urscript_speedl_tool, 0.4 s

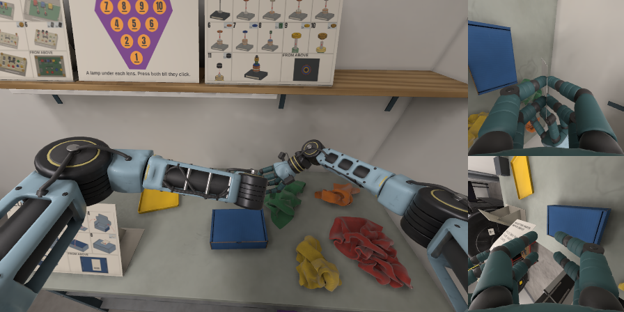R 107 519 433, -71 71 -3, 71 71 3, 24, tips 19 -20 131, 19 21 131, -19 20 131, -19 -20 131. L 27 457 393, -3 71 71, -3 -71 71, 0, tips 18 7 130, 19 -4 130, -19 -5 130, -19 7 130. Base. Camera 1625, 0 65 76, 100 0 0

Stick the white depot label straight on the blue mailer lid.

speedl(in_tool([-0.001, 0.070, 0.070, 0.00, 0.00, 0.00]), a=5) # right
rq_move(201) # right
set_thumb([0.000, 0.000, 0.000]) # right
set_index([0.000, 0.000, 0.000]) # right
set_middle([0.000, 0.000, 0.000]) # right
set_ring([0.000, 0.000, 0.000]) # right
speedl(in_tool([0.000, -0.070, 0.069, 0.00, 0.00, 0.00]), a=5) # left
rq_move(255) # left
set_thumb([0.000, 0.000, 0.000]) # left
set_index([0.000, 0.000, 0.000]) # left
set_middle([0.000, 0.000, 0.000]) # left
set_ring([0.000, 0.000, 0.000]) # left
set_base([0.000, 0.000, 0.000])
